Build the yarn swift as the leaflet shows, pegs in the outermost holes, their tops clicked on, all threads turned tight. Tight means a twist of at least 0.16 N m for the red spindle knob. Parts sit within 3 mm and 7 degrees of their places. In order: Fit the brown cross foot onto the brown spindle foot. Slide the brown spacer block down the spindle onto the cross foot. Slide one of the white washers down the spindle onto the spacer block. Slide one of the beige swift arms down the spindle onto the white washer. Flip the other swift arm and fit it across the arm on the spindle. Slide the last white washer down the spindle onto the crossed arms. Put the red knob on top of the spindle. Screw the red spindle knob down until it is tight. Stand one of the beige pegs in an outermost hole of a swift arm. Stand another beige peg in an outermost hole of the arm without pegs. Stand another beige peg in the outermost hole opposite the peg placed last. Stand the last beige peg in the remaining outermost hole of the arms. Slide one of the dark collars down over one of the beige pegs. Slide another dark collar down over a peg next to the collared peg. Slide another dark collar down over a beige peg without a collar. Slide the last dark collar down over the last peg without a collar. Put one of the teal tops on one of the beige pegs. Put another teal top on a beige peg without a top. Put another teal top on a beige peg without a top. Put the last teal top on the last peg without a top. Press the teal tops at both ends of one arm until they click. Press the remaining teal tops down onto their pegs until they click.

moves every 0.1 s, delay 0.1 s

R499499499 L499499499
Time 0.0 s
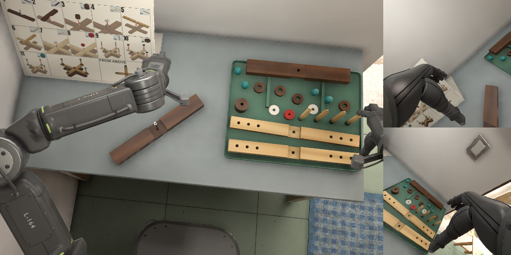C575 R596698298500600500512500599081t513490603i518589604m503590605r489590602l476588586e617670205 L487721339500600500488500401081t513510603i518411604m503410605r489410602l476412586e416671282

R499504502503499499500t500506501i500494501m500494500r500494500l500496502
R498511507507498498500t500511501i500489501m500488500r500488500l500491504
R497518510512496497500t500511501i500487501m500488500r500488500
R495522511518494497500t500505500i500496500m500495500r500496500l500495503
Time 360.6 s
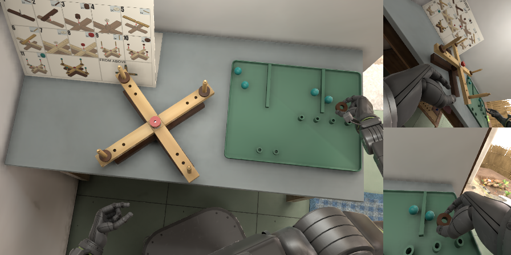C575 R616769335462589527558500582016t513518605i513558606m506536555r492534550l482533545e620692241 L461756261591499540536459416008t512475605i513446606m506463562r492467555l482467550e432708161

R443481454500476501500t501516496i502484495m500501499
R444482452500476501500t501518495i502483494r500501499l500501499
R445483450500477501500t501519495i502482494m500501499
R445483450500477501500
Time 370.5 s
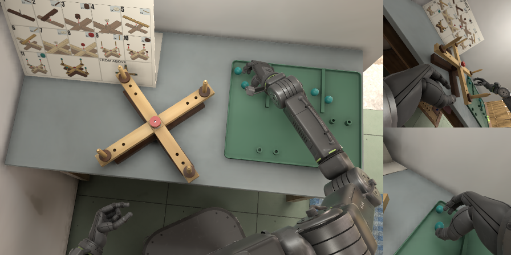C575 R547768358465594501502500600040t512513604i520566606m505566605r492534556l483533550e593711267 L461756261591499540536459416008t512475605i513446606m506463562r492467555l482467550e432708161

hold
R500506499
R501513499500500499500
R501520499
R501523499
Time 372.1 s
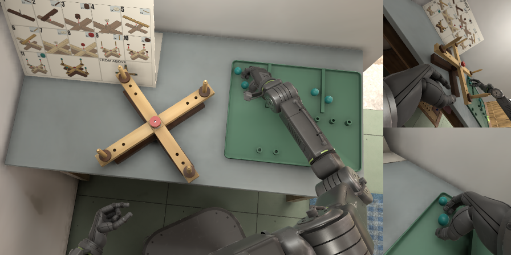C575 R547778358466594501503500600040t512513604i520566606m505566605r492534556l483533550e589713268 L461756261591499540536459416008t512475605i513446606m506463562r492467555l482467550e432708161

Rt500505500i500494500m500495500
hold
Rt500505500i500494500m500495500
Rt500504500i500494500m500495500
Rt500504500i500494500m500495500
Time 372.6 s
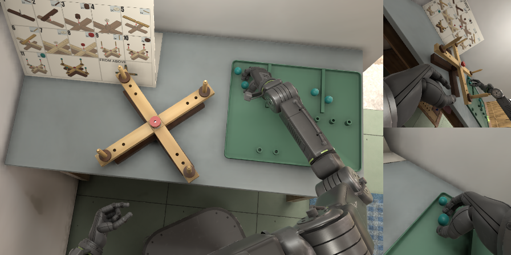C575 R547778358466594501503500600030t513518604i520559606m506561605r492534556l483533550e589713268 L461756261591499540536459416008t512475605i513446606m506463562r492467555l482467550e432708161

Rt500504500i500494500m500495500
Rt500504500i500494500m500495500
Rt500504500i500494500m500495500
Rt500499500i500498499m500495500
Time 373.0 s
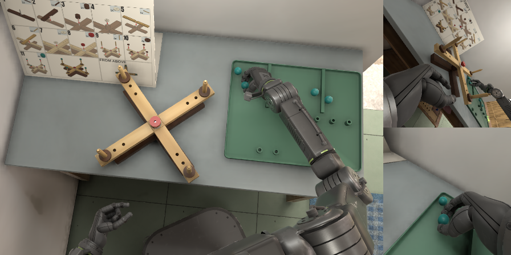C575 R547778358466594501503500600020t513521605i520553606m506555605r492534556l483533550e589713268 L461756261591499540536459416008t512475605i513446606m506463562r492467555l482467550e432708161

Rt500499500m500495500
R501500499m500495500
Rt500504500i500498500m499500500
Rt501510498i499496499m499499499r500500499l500500499
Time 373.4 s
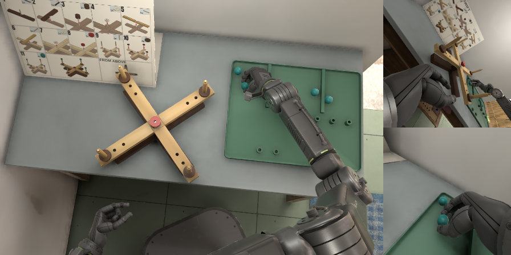C575 R547778358466594501503500600019t512519605i520552605m506551605r492534556l483533550e589713268 L461756261591499540536459416008t512475605i513446606m506463562r492467555l482467550e432708161

Rt501516496i499493498m499496498r500500497l500500498
R500500499t501517495i498492497m500494497
Ri499491497r500500497l501500498
R500494499t501511498i499492498m500496499l501500498
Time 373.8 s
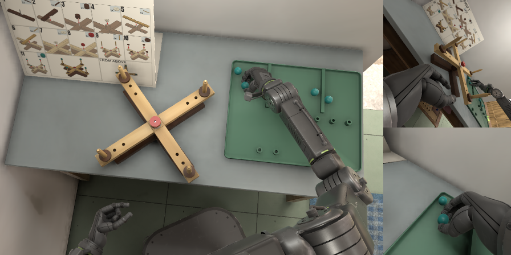C575 R547778357466594501503500600016t512523604i520552605m505551605r492534553l482533548e589713268 L461756261591499540536459416008t512475605i513446606m506463562r492467555l482467550e432708161

R500485499m500496499r500500498
R500469499r500500498l500500498
R500452499t502511497r500500498l500500498
R497439499
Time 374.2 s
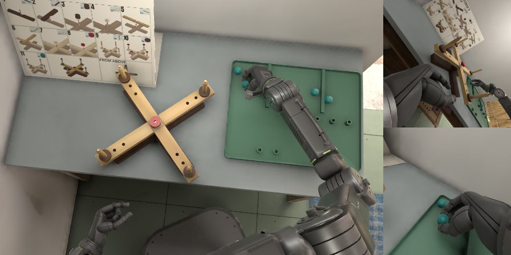C575 R547773357466594501503500600016t512522605i521551606m505551605r492533551l483533546e590713267 L461756261591499540536459416008t512475605i513446606m506463562r492467555l482467550e432708161

R491431499500499500500t502514496i498492497m500495498r500500498l500500498
R479432499500496500500t502515496i498491497m500494498r500501498l500501498
R465437500500493500500t502516495m499494497
R451448500500490500500
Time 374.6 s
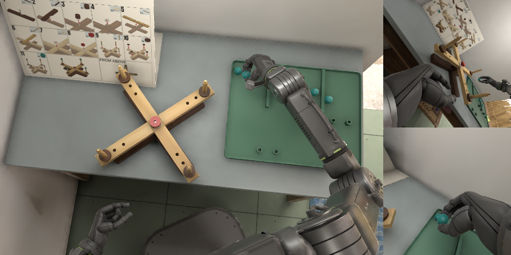C575 R544753357467594501501500600016t512523605i520551606m506550605r492534548l482534544e595710268 L461756261591499540536459416008t512475605i513446606m506463562r492467555l482467550e432708161

R439461500500488500500r500501499l500501499
R431473500500487501500i498490497
R427482500500486501500
R425486500500485501500
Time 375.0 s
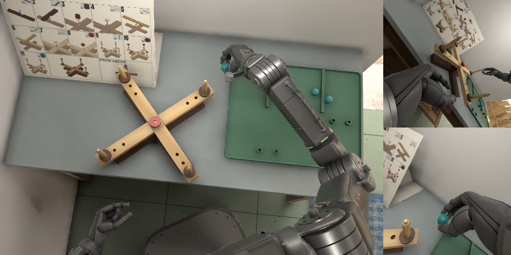C575 R526741358467594497489500599015t512523604i520551606m505550605r492535547l482535543e590710275 L461756261591499540536459416008t512475605i513446606m506463562r492467555l482467550e432708161

R425488500500485500500i498490496r499501499
R424489500500485500500
R424490500500485500500
R424490500500485500500
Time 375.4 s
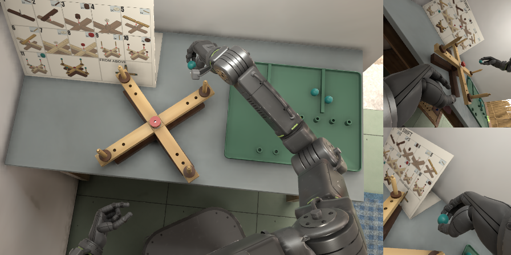C575 R502738358468594491474500596015t512523604i520551606m505550605r491536547l482535542e576711284 L461756261591499540536459416008t512475605i513446606m506463562r492467555l482467550e432708161

R424490500500485500500
R425490500501486501500
R425490500501486501500
R427492500501486501500e446477521
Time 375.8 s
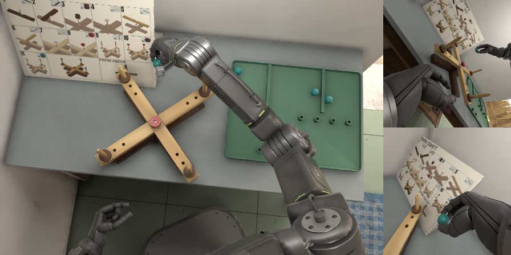C575 R479735358470594486459501591015t512523604i520551606m505550605r491536547l482535542e559708292 L461756261591499540536459416008t512475605i513446606m506463562r492467555l482467550e432708161

R433494500501487500500e451472522
R446499500501490500500e460474517
R464504500500493500500
R481507500
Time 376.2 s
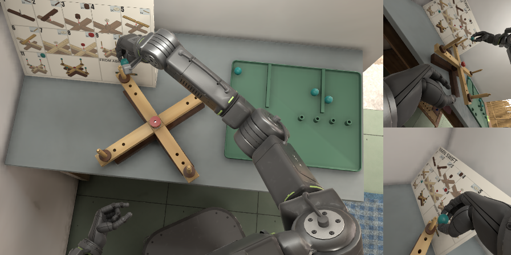C575 R459734358472594482447501585015t512523604i520551606m505550605r491536547l482535542e543700298 L461756261591499540536459416008t512475605i513446606m506463562r492467555l482467550e432708161

R492506499
Rt502513497m501496499
R501501499501500501500t502511497i499491497m501497499
hold
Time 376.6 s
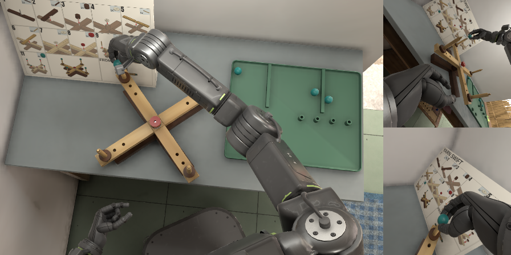C575 R455735358473594481445501583016t512523605i520551605m505550605r491536547l482535542e538698299 L461756261591499540536459416008t512475605i513446606m506463562r492467555l482467550e432708161

hold
hold
R501501501
R502504501
R502506502
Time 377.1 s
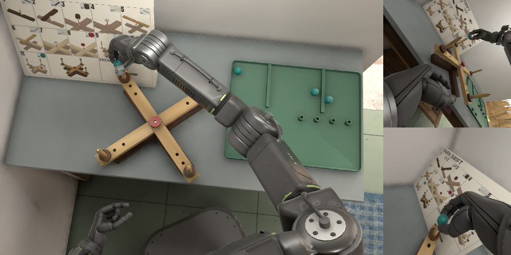C575 R455736358472594482445500583016t512522604i521551605m506550605r491536547l482535542e539698299 L461756261591499540536459416008t512475605i513446606m506463562r492467555l482467550e432708161

R502509501
R501508500
R501507499
R501504499
